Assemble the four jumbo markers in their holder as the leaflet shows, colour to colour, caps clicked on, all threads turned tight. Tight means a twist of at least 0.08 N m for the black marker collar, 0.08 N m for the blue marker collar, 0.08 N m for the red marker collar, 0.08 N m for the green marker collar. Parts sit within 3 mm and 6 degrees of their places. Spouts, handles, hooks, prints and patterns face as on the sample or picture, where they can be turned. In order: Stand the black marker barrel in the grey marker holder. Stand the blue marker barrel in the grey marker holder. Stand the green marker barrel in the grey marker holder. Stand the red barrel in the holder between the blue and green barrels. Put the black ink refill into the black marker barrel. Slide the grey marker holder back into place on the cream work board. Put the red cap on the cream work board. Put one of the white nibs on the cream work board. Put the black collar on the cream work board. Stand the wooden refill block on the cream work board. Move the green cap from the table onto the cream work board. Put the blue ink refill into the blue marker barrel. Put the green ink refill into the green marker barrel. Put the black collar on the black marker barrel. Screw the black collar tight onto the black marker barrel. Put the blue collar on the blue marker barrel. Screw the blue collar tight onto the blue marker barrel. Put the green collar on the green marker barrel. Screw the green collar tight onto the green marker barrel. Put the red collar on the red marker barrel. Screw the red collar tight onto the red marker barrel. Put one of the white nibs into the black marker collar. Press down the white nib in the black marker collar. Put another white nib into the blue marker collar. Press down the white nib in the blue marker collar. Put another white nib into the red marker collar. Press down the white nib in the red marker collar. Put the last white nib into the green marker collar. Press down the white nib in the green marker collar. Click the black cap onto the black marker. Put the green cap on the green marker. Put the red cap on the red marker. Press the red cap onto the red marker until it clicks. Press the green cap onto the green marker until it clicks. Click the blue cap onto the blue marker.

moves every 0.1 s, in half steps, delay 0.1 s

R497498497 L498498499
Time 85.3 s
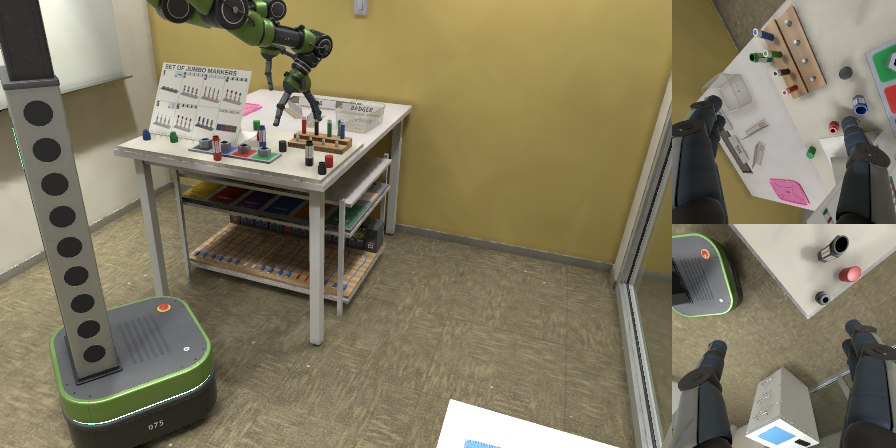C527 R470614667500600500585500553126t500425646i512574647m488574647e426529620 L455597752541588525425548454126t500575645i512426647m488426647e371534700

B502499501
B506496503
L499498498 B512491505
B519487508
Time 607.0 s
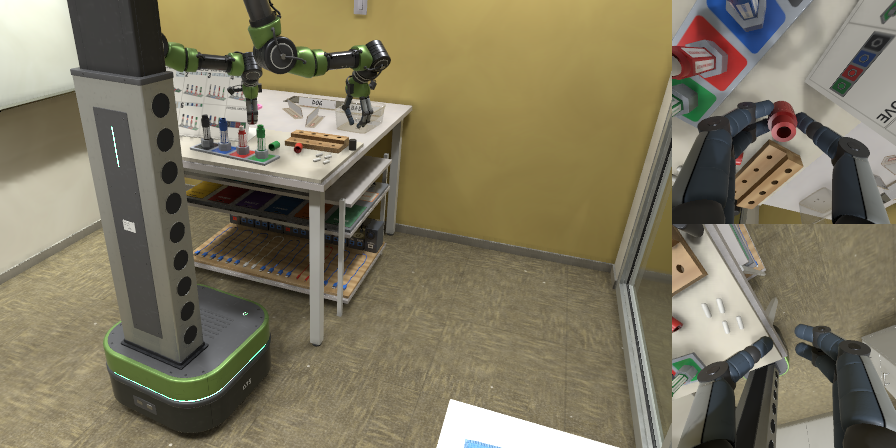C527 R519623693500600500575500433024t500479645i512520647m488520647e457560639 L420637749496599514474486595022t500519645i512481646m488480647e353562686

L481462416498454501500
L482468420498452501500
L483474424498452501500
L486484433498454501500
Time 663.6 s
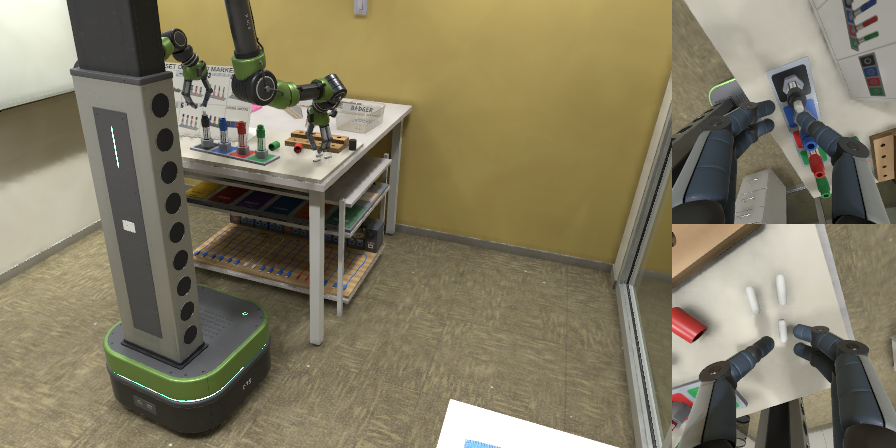C527 R486653712500600500572500431021t500481645i512518647m488518647e442582637 L374621741500600500579500561023t500522647i512482647m488482647e323580653

hold
hold
R498520501
R496540501
R496552499
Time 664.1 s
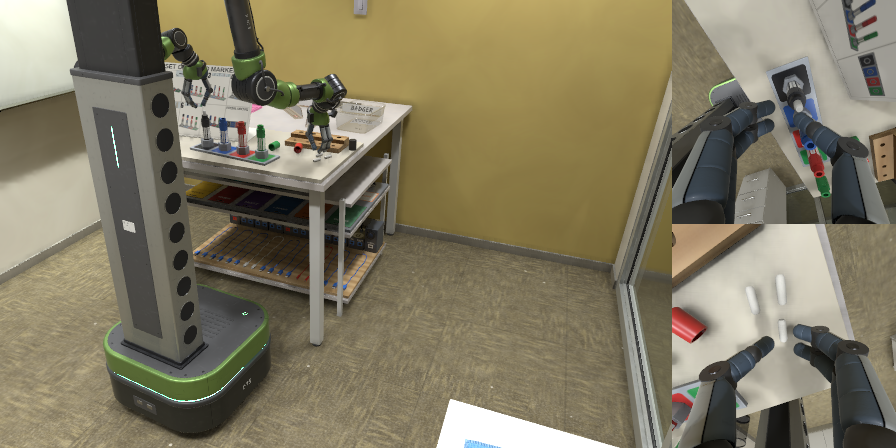C527 R486654713500600500572500431021t500481645i512518647m488518647e442582637 L374621741500600500579500561020t500519645i512482647m488482647e323580654

R498550499
R499534498
hold
hold
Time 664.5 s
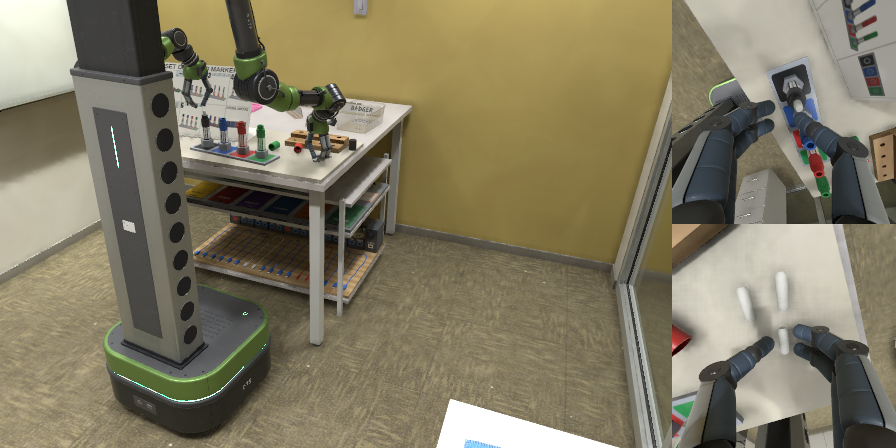C527 R485662713500600500572500431021t500481645i512518647m488518647e443582638 L374621741500600500579500561020t500519645i512482647m488482647e323580654

R498502499
Rm500501500
hold
Rt500504500i500495500m500495500 L498492499
L494476502
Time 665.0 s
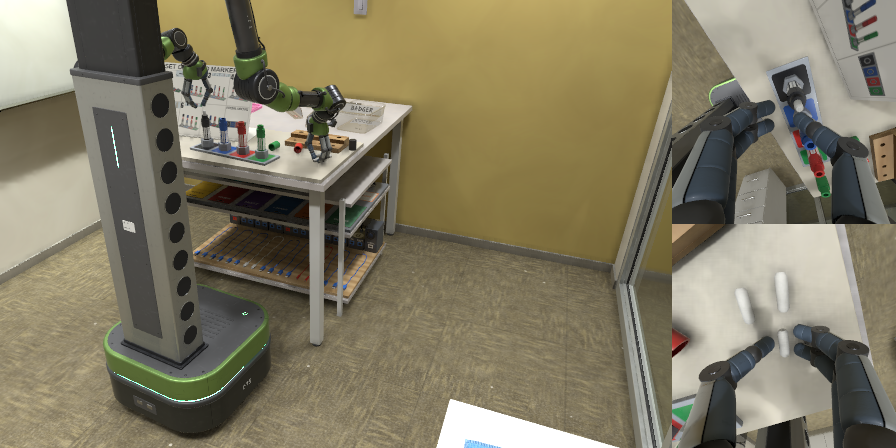C527 R485662713500600500572500431020t500481645i512519647m488518646e443582638 L374621741500600500579500561020t500519645i512482647m488482647e323580654

L479466508
Rt500504500i500495500m500495500 L455466519
Rt500504500i500495500m500495500 L428476532
Rt500504500i500495500m500495500 L407490540
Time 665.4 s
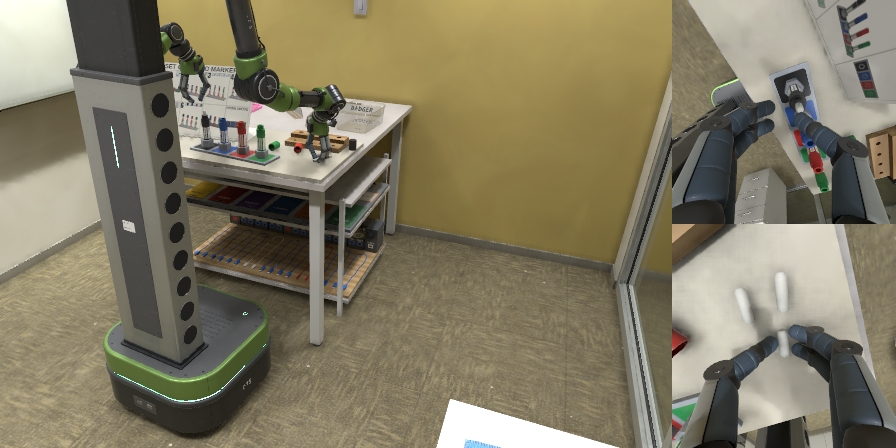C527 R485662713500600500572500431012t500485645i512513647m488515647e443582638 L370617743500600500579500561020t500519645i512482647m488482647e324580654

Rt500504501i500495500m500494500 L400500544
Rt500499500i500500499m500493499 L402508544
Rt500501500i500498499m500498499 L415508538
R498504499t500504498i500496498m500496498 L431506529
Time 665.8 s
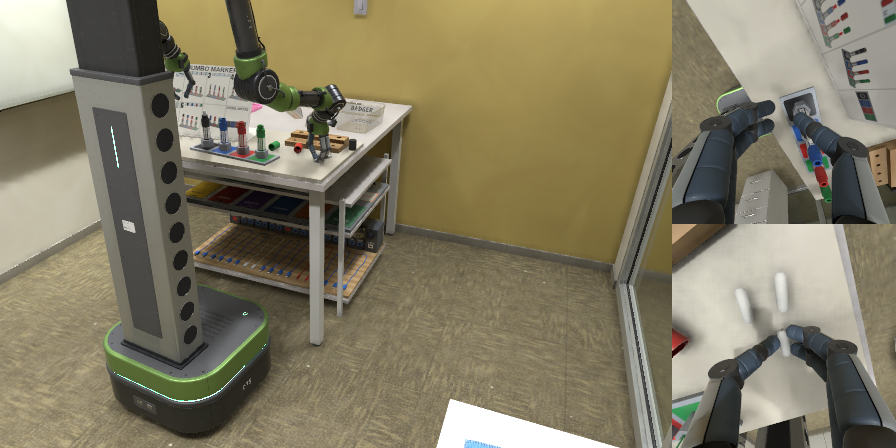C527 R485662713500600500572500431008t500487646i512511647m488513648e443582638 L354617751501600500579500561020t500519645i512482647m488482647e331581656

R498494499501500502500t500507497i500494498m500496498 L453504519
R498476501 L474500509
R489452505501494502500
R472434512501486502500 L496498499
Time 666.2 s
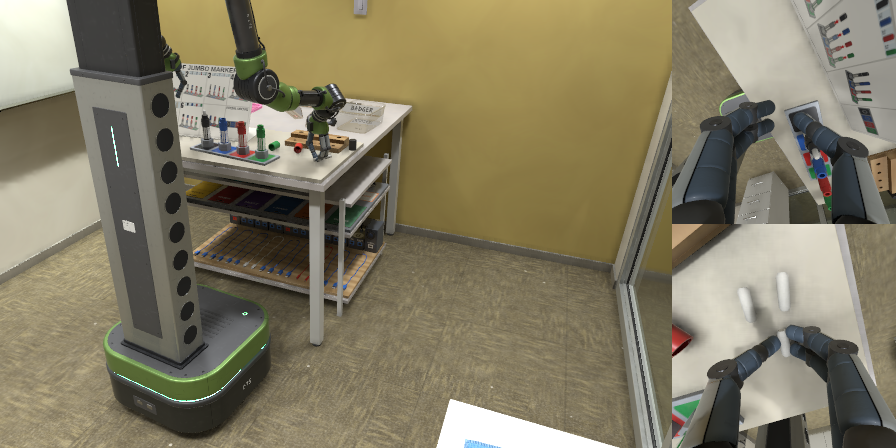C527 R485660713500600500572500431007t500488645i512510647m488513647e443582638 L347617754500600500579500561020t500519645i512482647m488482647e334582659

R451430518510480497500m500495498
R434440522523478494500
R424454525535480490500
R423462528542484488500
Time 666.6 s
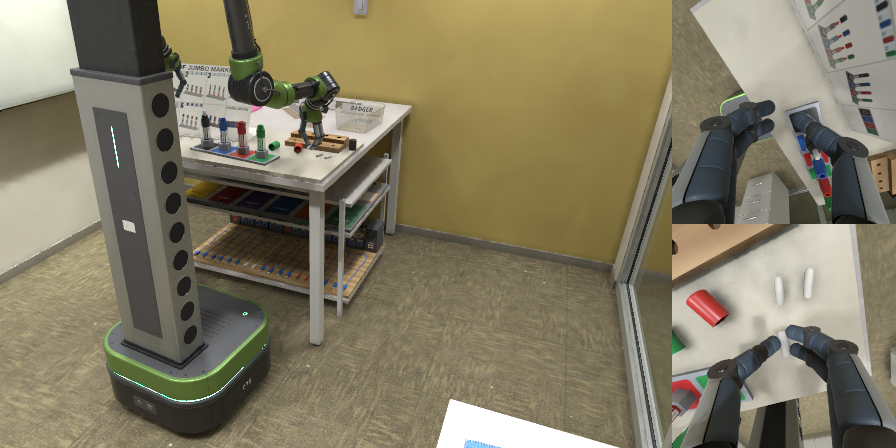C527 R477650717501600507579503439007t500488645i512510647m488513647e439583635 L347617754500600500579500561020t500519645i512482647m488482647e334582660

R424464527544488488500
R425464529546492485500
R427464530546494485500
R429462530547496483500
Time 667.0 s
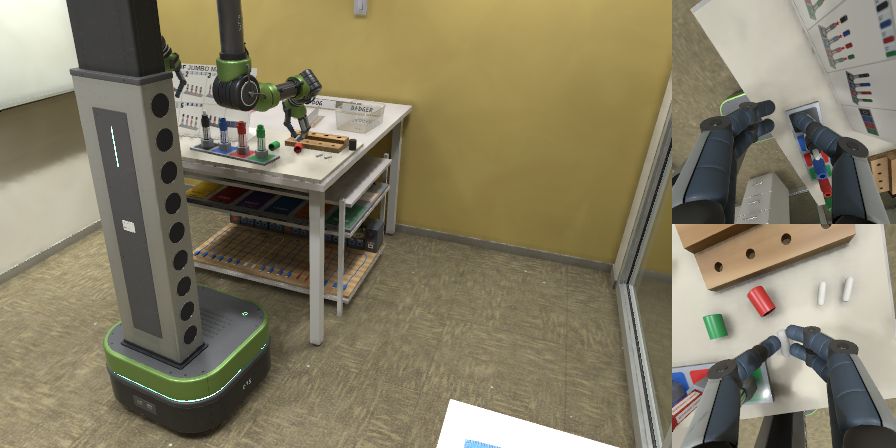C527 R465644722508595531584510446007t500488645i512510647m488513647e431583624 L347617754500600500579500561020t500519645i512482647m488482647e334582660

R431460529547498481500
R431456529547498481500
R433454527546500479500
R434454524546502477500
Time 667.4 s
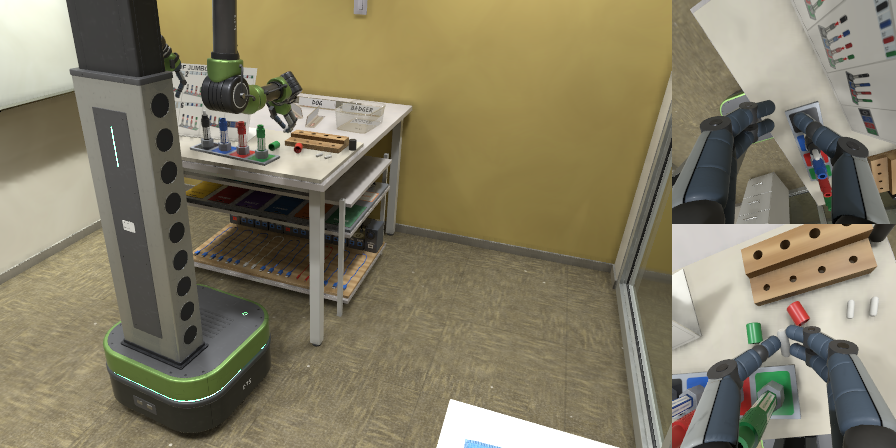C527 R454637728518582554586514451007t500488645i512510647m488513647e426582612 L347617754500600500579500561020t500519645i512482647m488482647e334582660

R434454522543504476500
R433456520543504476500
R430458517543504476500
R427462514543506474500
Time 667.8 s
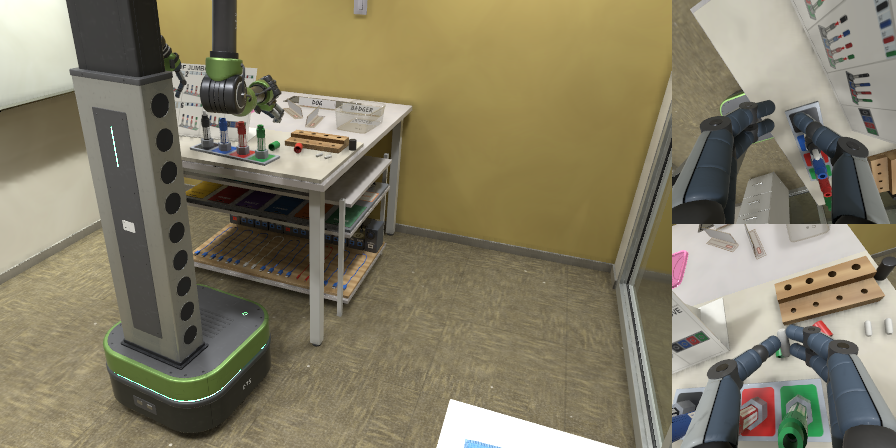C527 R443630733529563572587514453007t500488645i512510647m488513647e427581602 L347617754500600500579500561020t500519645i512482647m488482647e334582660

R422464511542506472500
R415468507540506472500
R405474503540504470500
R392478499540504470500
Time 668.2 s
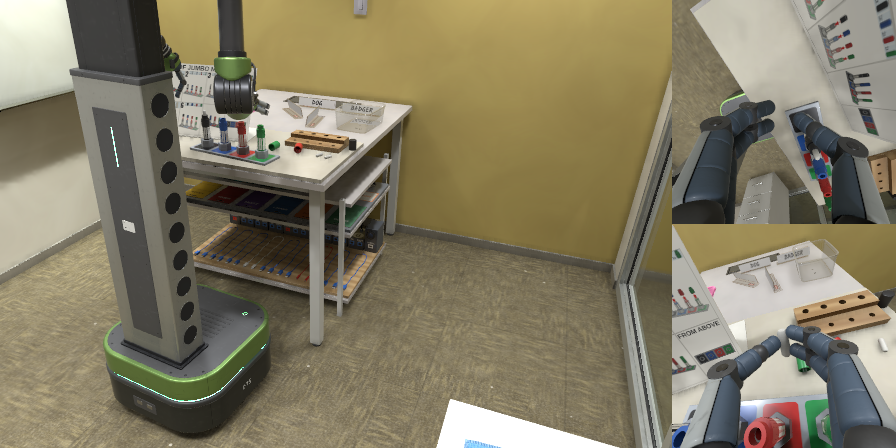C527 R431624736540540582587510452007t500488645i512510647m488513647e434580599 L347617754500600500579500561020t500519645i512482647m488482647e334582660

R378484492540504470500
R367488483538502473500
R367500476531504471500
R374514472523506469500
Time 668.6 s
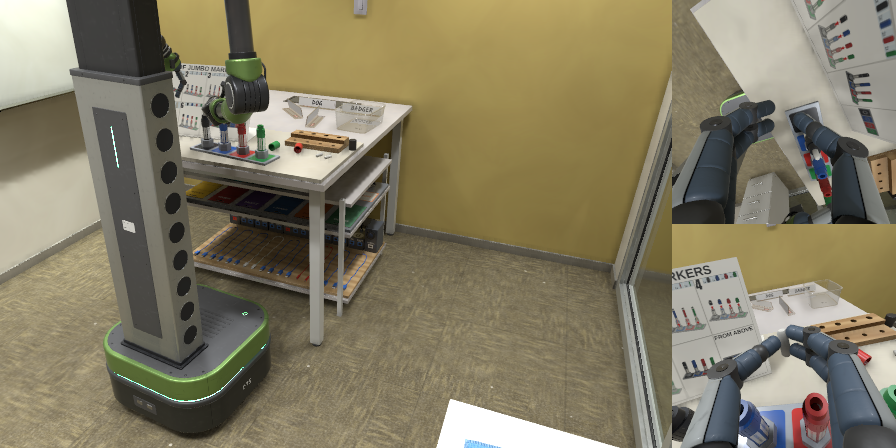C527 R411621735546514587588505452007t500488645i512510647m488513647e441581607 L347617754500600500579500561020t500519645i512482647m488482647e334582660

R400526476513508472500
R435534483504508476500
R466530491498508484500
R488520495
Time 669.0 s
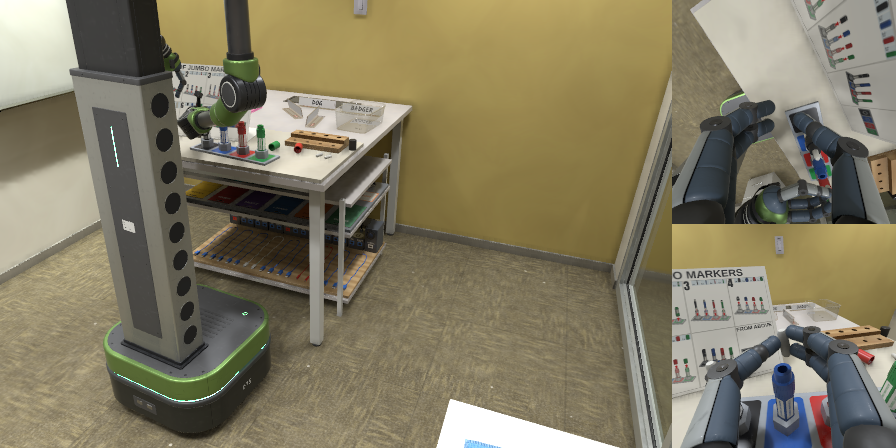C527 R396625732551500586586495449007t500488645i512510647m488513647e436583620 L346617754500600500579500561020t500519645i512482647m488482647e334582660

R497508497
hold
R499500498500500500500
hold
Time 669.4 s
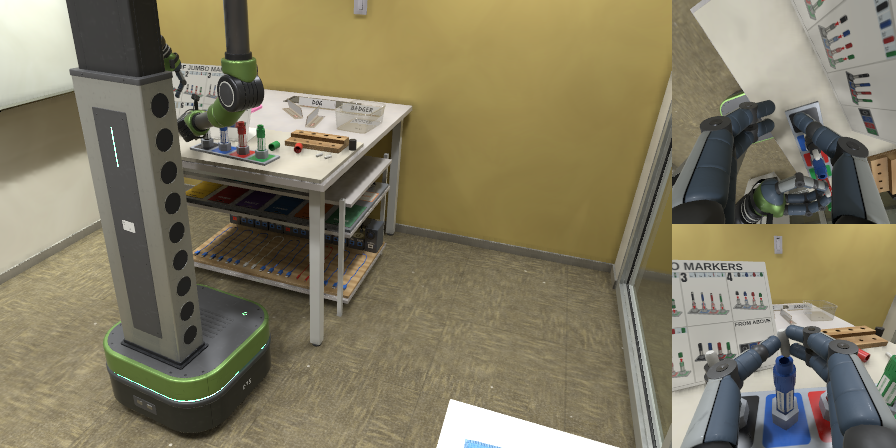C527 R395627732553500585585492447007t500488645i512510647m488513647e434583622 L347617754500600500579500561020t500519645i512482647m488482647e334582660

hold
R499500498506498507500
R502502499512498513500
R502504499518500520500
R502504499518500522500
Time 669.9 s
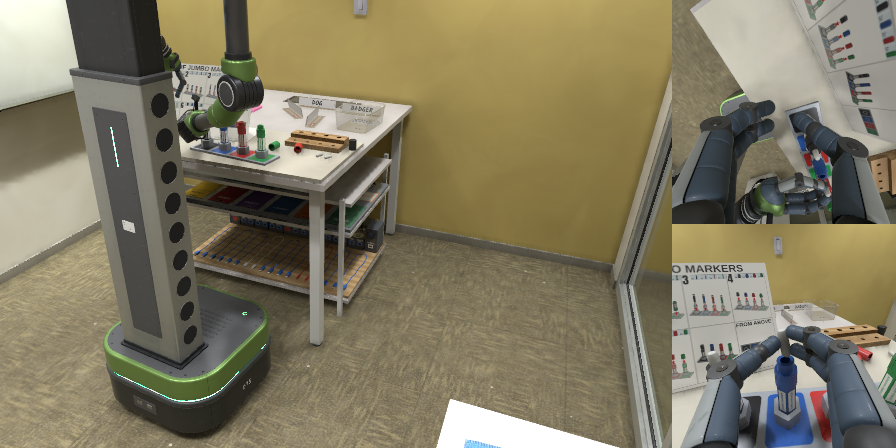C527 R395627732552499585585496448007t500488645i512510647m488513647e434583623 L346617754500600500579500561020t500519645i512482647m488482647e334582660

R499506498514500515500
R499506498508500508500
R499506498
hold
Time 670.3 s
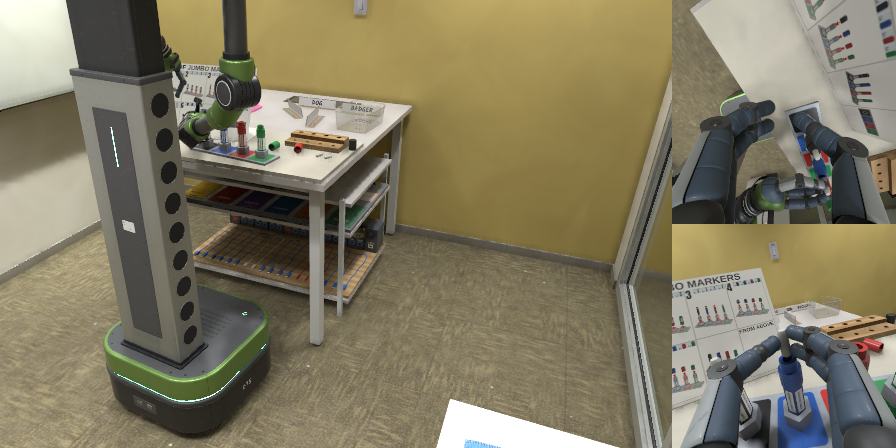C527 R395628732553497585585508448007t500488645i512510647m488513647e432583625 L346617754500600500579500561020t500519645i512482647m488482647e334582660

R501504498
R501504498
hold
hold
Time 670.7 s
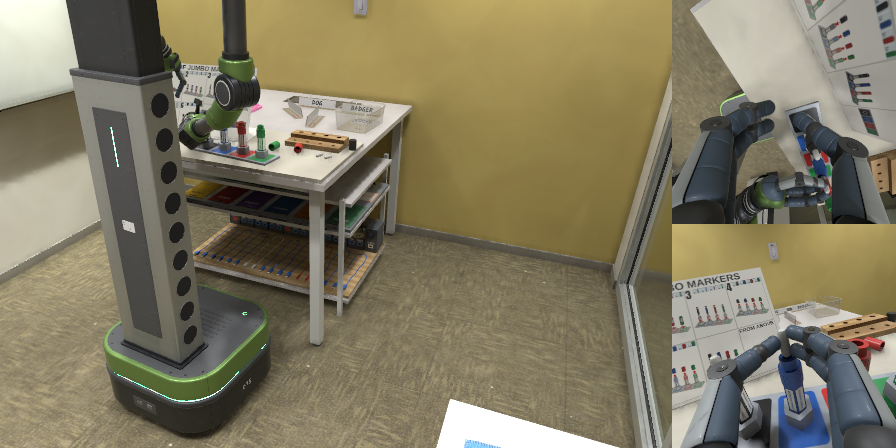C527 R395629732553497585585509448007t500488645i512510647m488513647e431583625 L347617754500600500579500561020t500519645i512482647m488482647e334582660

hold
R499500498
R499502498
hold
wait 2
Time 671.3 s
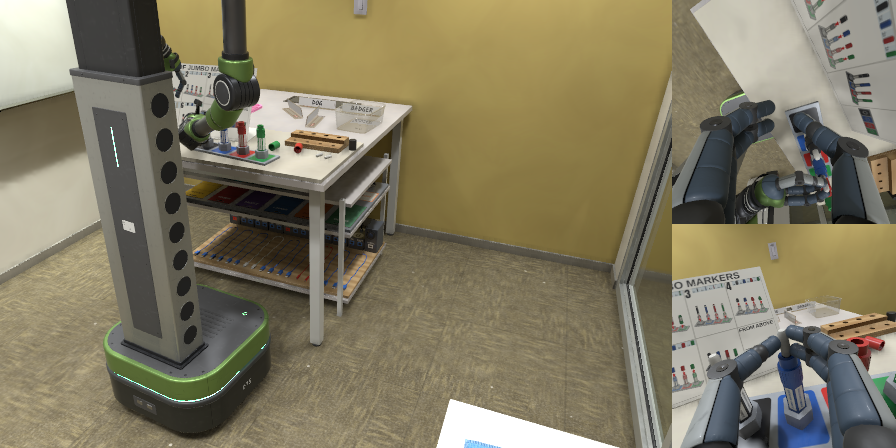C527 R395629732553497585585509448007t500488645i512510647m488513647e431583626 L347617754500600500579500561020t500519645i512482647m488482647e334582660

Rt500503499i500497499m500498499
Rt500499500i500499500m500499500
Rt500498500i500502500m500502500
Rt500497500i500503500m500503500
Rt500497500i500504500m500504500
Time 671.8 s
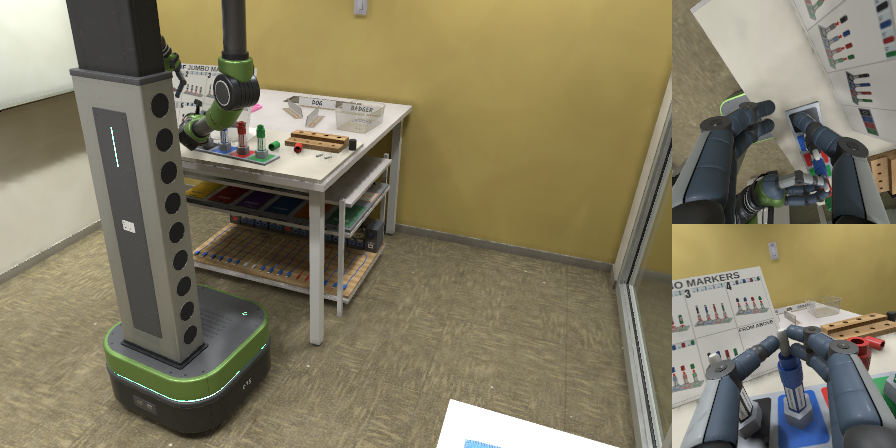C527 R395629732553497585585509448010t500486645i512511647m488514647e431583626 L347617754500600500579500561020t500519645i512482647m488482647e334582660

Rt500494500i500508500m500507500
Rm500508500
Rt500496500m500507500
Rt500498500m500506500
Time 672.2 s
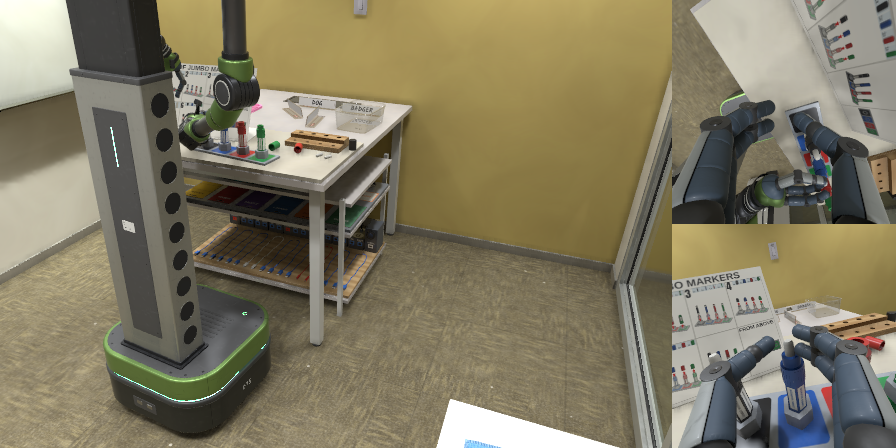C527 R395629732553497585585509448021t500481645i512518647m488520646e431583626 L346617754500600500579500561020t500519645i512482647m488482647e334582660

Rm500502500
Rm500498500
hold
Rm500497500
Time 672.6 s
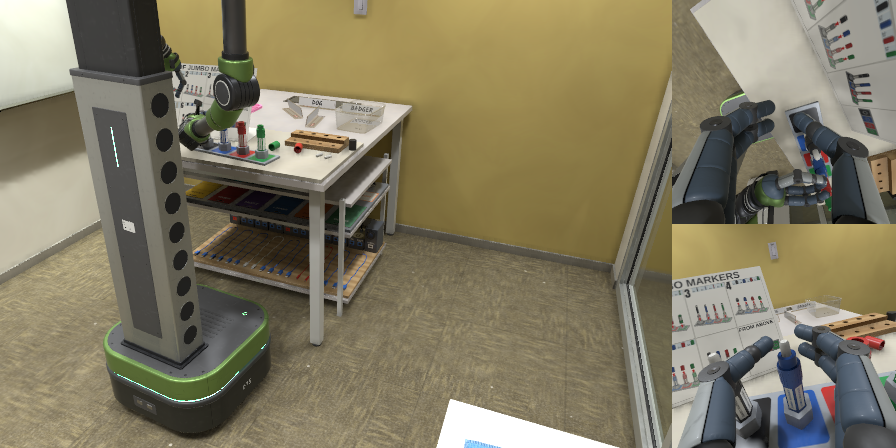C527 R395629732553497585585509448025t500479645i512520647m488522647e431583626 L347617754500600500579500561020t500519645i512482647m488482647e334582660

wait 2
R499496496
R498494492
R494490487
R491482482
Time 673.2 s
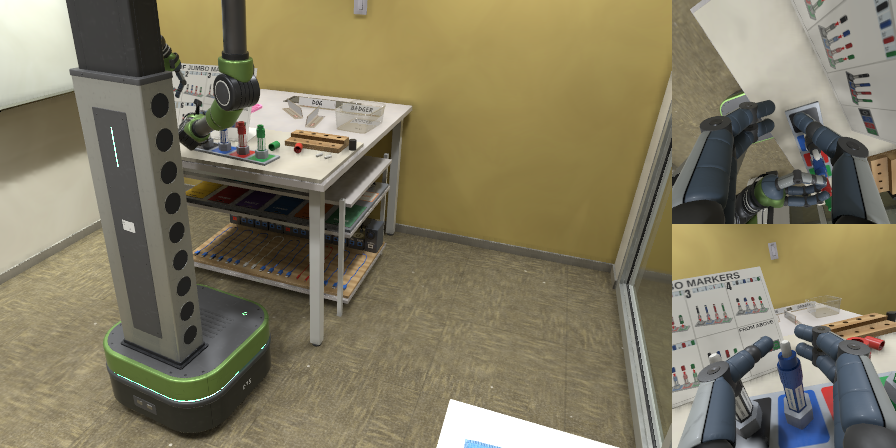C527 R395629732553497585585509448024t500479645i512520647m488520647e431583626 L347617754500600500579500561020t500519645i512482647m488482647e334582660

R488470478
R490468480
R494476487
hold
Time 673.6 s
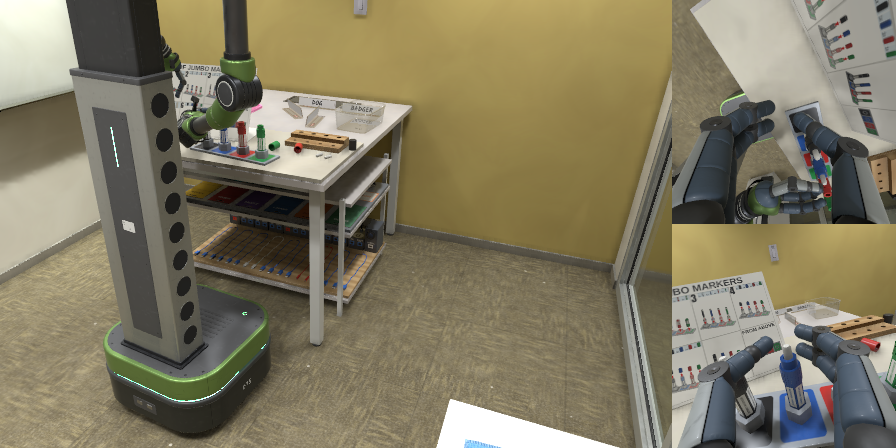C527 R393625729553497585585509448024t500479645i512520647m488520647e433583623 L347617754500600500579500561020t500519645i512482647m488482647e334582660

hold
hold
R521490507500502506500i500499500 L522498490500504500500
R544478515501504512500t500503499i500497499m500497499 L546496479500508500500
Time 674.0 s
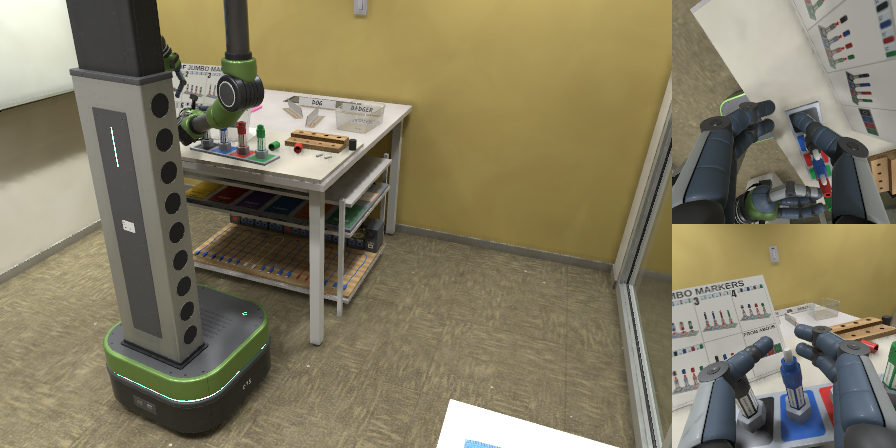C527 R393624728553497585585509448024t500479645i512520647m488520647e434583623 L347617754500600500579500561020t500519645i512482647m488482647e334582660

R575468523500508516500t500501500i500498500m500498500 L580494466500512500500
R598464525499510519500t500503499i500497499 L604490455500516500500
R618468523495512518500t500504499i500496499m500497499 L621488448500518500500
R629476516488512518500t500500501i500501500m500500501 L630486444500520500500
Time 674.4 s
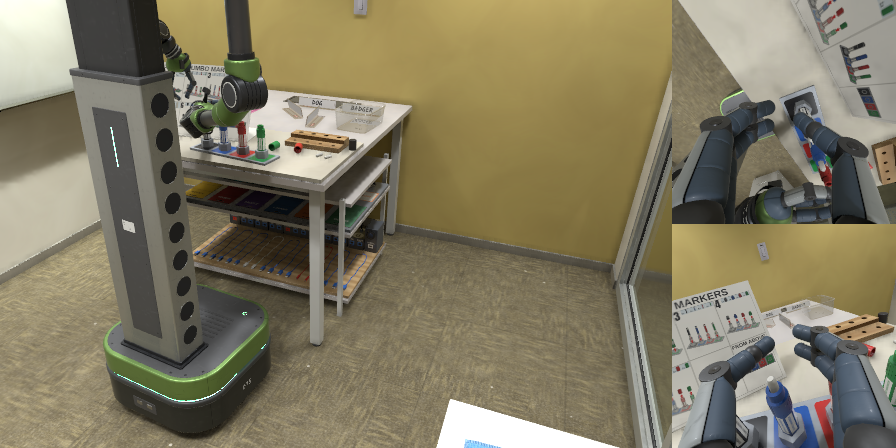C527 R405619732556502583581516444019t500481645i512517646m488518646e438583618 L359616749500600500583500555020t500519645i512482647m488482647e331582657

R635488508482510517500 L635488440500522500500
R635502500476506517500i500502501m500501501 L635492440499522498500
R630518491469502517500t500499500 L632500443499524498500
R621532487464498520500 L621510448499524498500
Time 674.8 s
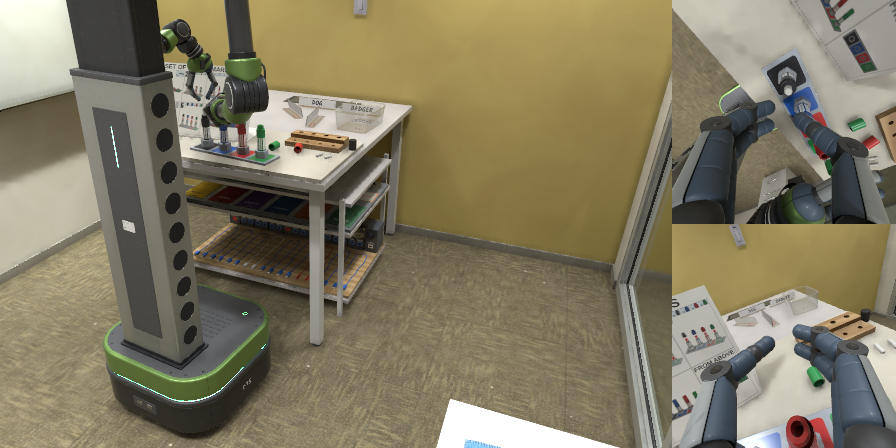C527 R427618734559517579577518438020t500481646i512518647m488518647e441581607 L381615739499600500589501545020t500519645i512482647m488482647e325581659

R605542488463494523500 L591526461499522498500
R587546491462490527500 L555538474499516498500
R573548494464488528500 L524534489
R566548500464488528500 L507520496
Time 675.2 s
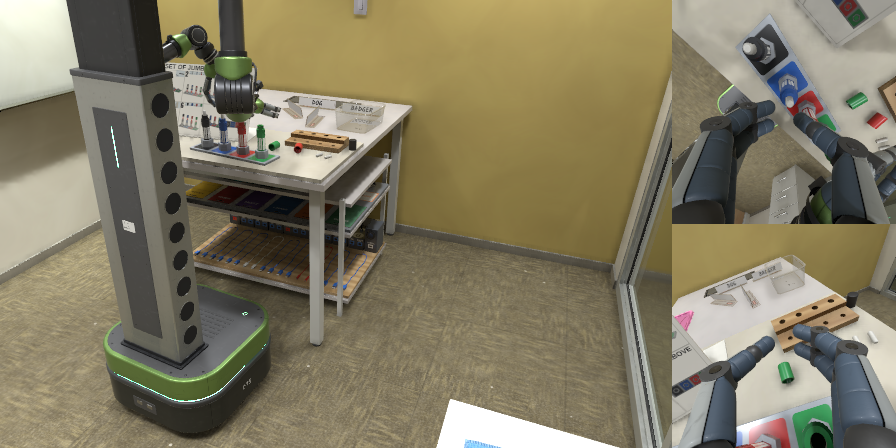C527 R444626732553541575577515438020t500481645i512518647m488518647e435579597 L395619733499600500594501534020t500519645i512482647m488482647e323582664

R567548502464490528500
R570548506462492529500
R578548504460496530500
R583546500458500528500
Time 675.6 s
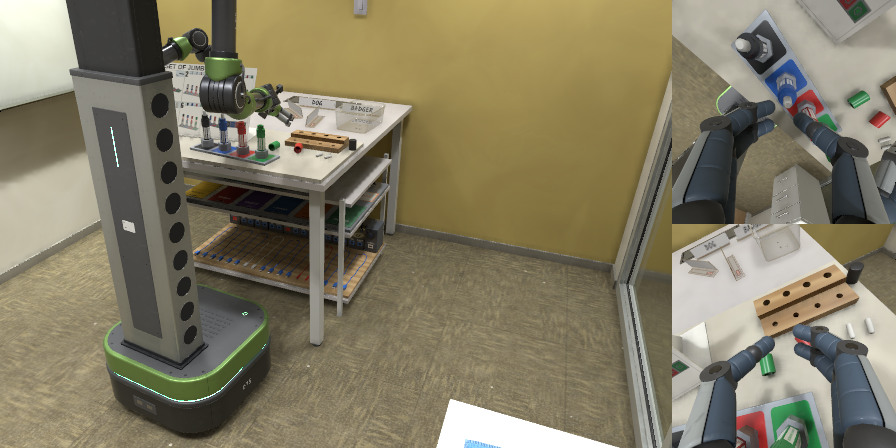C527 R455634732540563567578516439020t500481645i512518647m488518647e426580602 L396621733500600500594500534020t500519645i512482647m488482647e323582664

R588544495457504526500
R590542490457506524500
R591538485456508522500
R593534483456510520500
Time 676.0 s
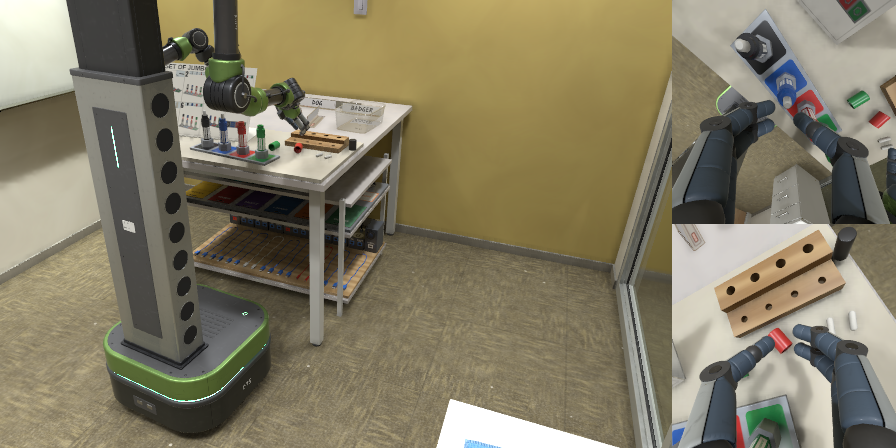C527 R469642731529582550574513434020t500481645i512518647m488518647e426583615 L396621733500600500594500534020t500519645i512482647m488482647e323582664

R592530479456510520500
R591528475458510520500
R584524473458508520500
R577522472458506522500
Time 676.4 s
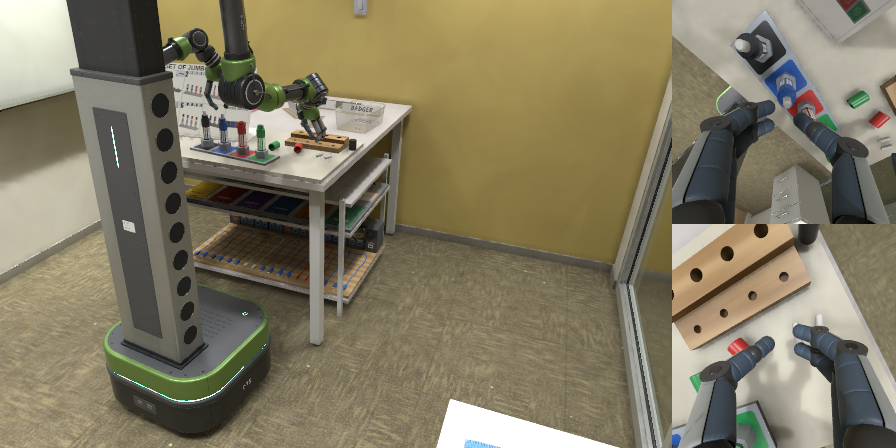C527 R484648727520594527570506428020t500481645i512518647m488518647e434583628 L396621733500600500594500534020t500519645i512482647m488482647e323582664

R563520474461500523500
R550518480465496524500
R531516485473492522500
R516512491481490520500
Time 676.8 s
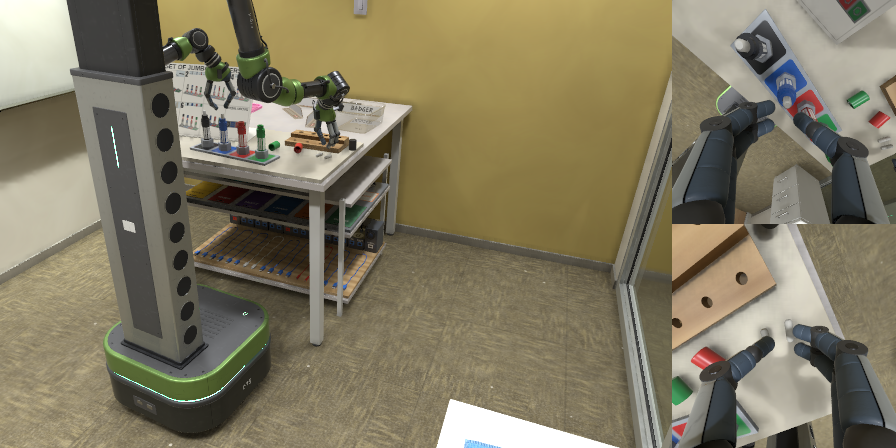C527 R494652723507600506569500428020t500481645i512518647m488518647e445581641 L396621733500600500594500534020t500519645i512482647m488482647e323582664

hold
hold
hold
hold
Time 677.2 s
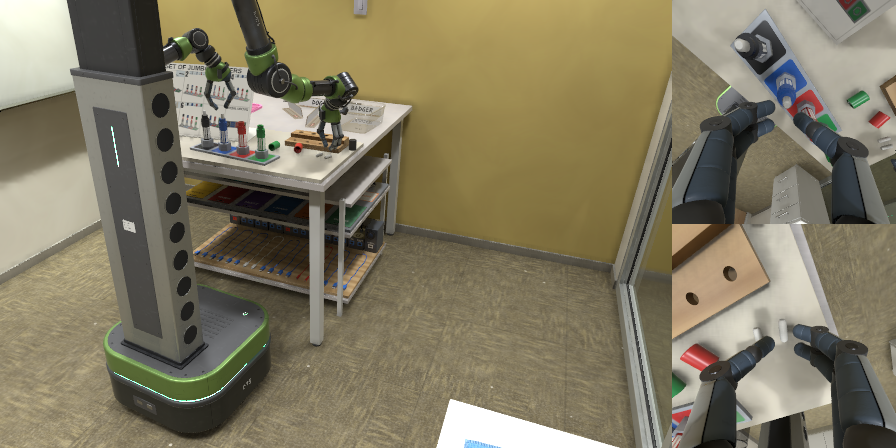C527 R495653722500600500572500430020t500481645i512518647m488518647e451579647 L396621733500600500594500534020t500519645i512482647m488482647e323582664

hold
hold
R498500501
hold
hold
R498498499
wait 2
L486512495
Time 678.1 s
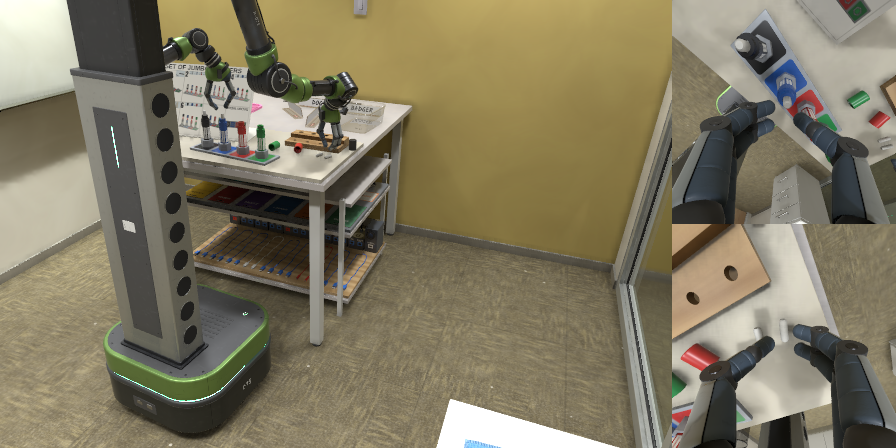C527 R495653722500600500572500431020t500481645i512518647m488518647e451579647 L396621733500600500594500534020t500519645i512482647m488482647e323582664

L474526495
L473530493
L482524495
L493516498
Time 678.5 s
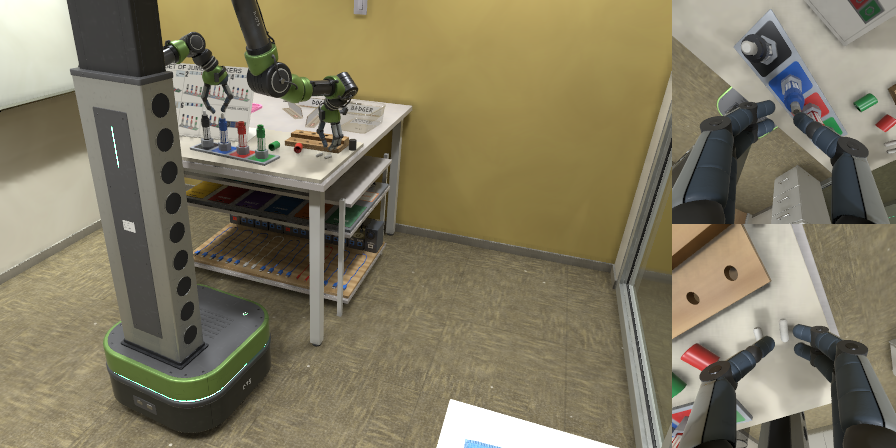C527 R495653722500600500572500431020t500481645i512518647m488518647e451579647 L393624732500600500594500534020t500519645i512482647m488482647e322582661

L498514499
L496510499
L494512500
L492514500t500502501
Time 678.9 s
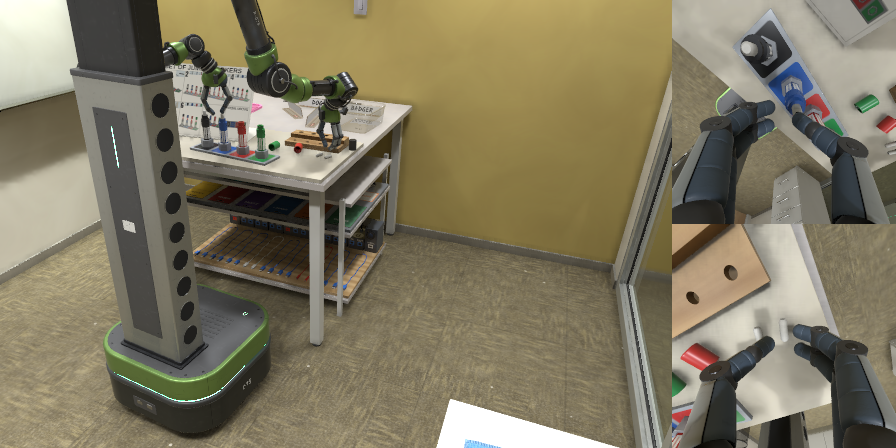C527 R495653722500600500572500431020t500481645i512518647m488518647e451579647 L392626733500600500594499534018t500517644i512482647m488482647e321581661

L493520498t500503502
L493526496
L490532494t500504503
Lt500505503
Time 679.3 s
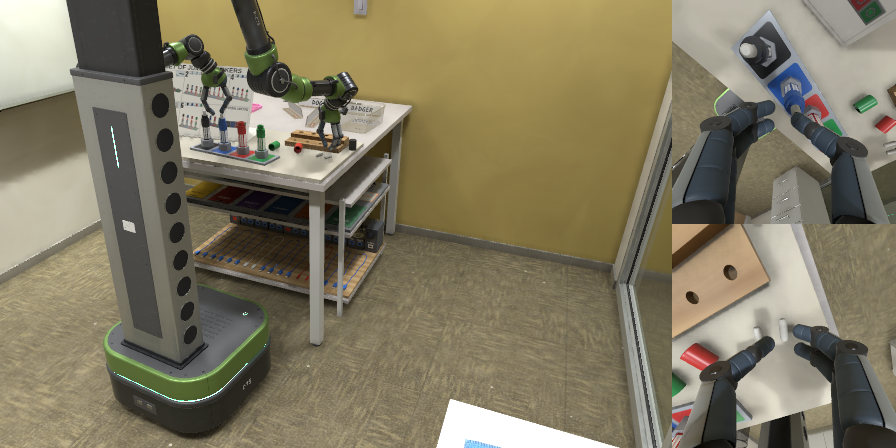C527 R495653722500600500572500431020t500481645i512518647m488518647e451579647 L392626733502600501594498534017t500516644i512482647m488482647e321581660

Lt500507504
L491524496t500508504
L493514498
L493504498t500509504
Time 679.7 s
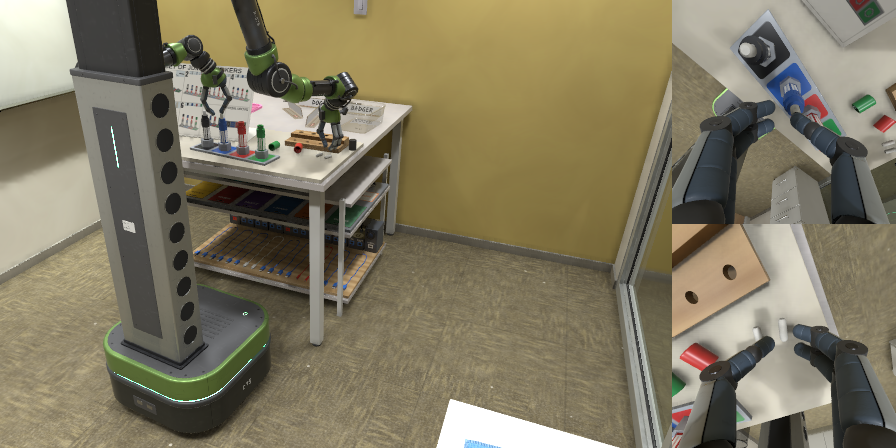C527 R495653722500600500572500431020t500481645i512518647m488518647e452579647 L392626733502600501594497534017t500516644i512482647m488482647e321581660

L496492499t500509504
L496482499
R498498499 L498472499
L497474497501500502500t500500501
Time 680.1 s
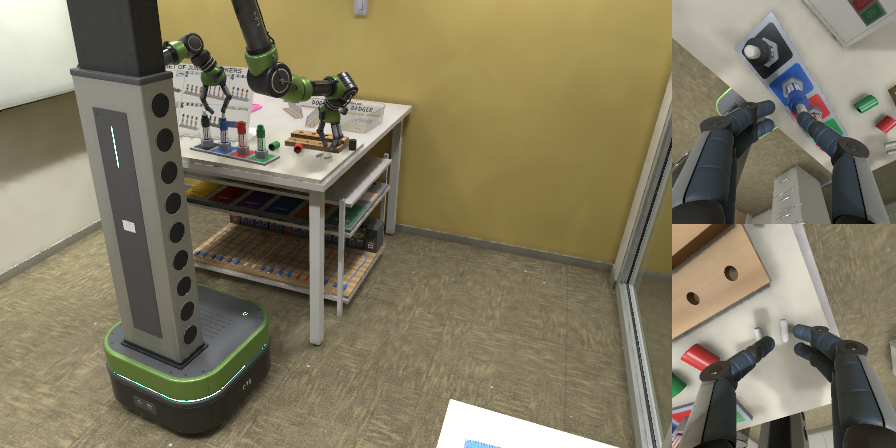C527 R495653722500600500572500431020t500481645i512518647m488518647e451579647 L392624733500600500594500534025t500524648i512482647m488482647e321582660

L499482496t500496498
Lt500494498
hold
hold
